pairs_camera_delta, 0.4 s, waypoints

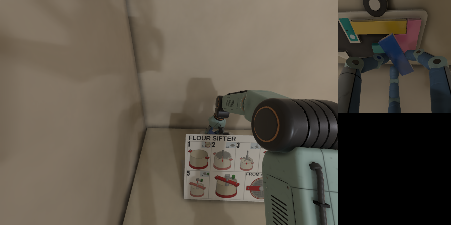R 280 118 753, 4 65 76, -85 -38 37, 28, tips 0 -20 145, 26 14 147, -15 7 146. Base. Camera 628, 0 -80 -60

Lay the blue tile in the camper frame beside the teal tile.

position x=+39 y=-13 z=+25 rotation rx=-6.0 ry=-21.1 rz=-23.5 grip=-14 thumb thumb_x=+0 thumb_y=+2 thumb_z=-2 index index_x=-7 index_y=-3 index_z=-3 middle middle_x=+5 middle_y=-1 middle_z=-2
